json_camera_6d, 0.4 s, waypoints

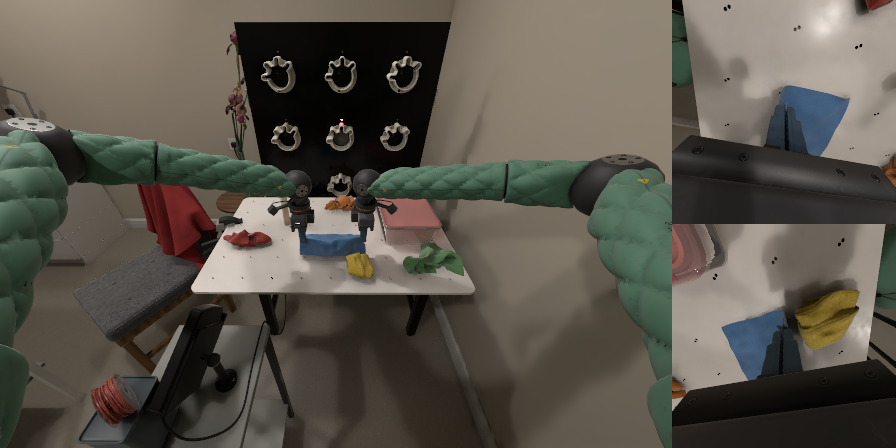R 94 48 849, 0 80 60, 0 60 -80, 2. L -116 51 851, 0 80 59, 0 -59 80, 2. Base. Head 2 36. Camera 637, 0 -80 -60
{"right": {"position": [0.094, 0.048, 0.849], "rotation": [1.000, 0.000, -0.001, -0.001, 0.597, -0.802], "gripper": 0.002}, "left": {"position": [-0.116, 0.051, 0.851], "rotation": [-1.000, 0.004, 0.002, -0.001, -0.595, 0.804], "gripper": 0.002}, "base": [0.000, 0.000, 0.000], "head": [0.035, 0.630]}

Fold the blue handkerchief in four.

{"right": {"position": [0.093, 0.045, 0.860], "rotation": [1.000, -0.003, 0.002, 0.003, 0.597, -0.803], "gripper": 0.000}, "left": {"position": [-0.117, 0.048, 0.861], "rotation": [-1.000, 0.004, 0.002, 0.000, -0.595, 0.804], "gripper": 0.003}, "base": [0.000, 0.000, 0.000], "head": [0.034, 0.628]}
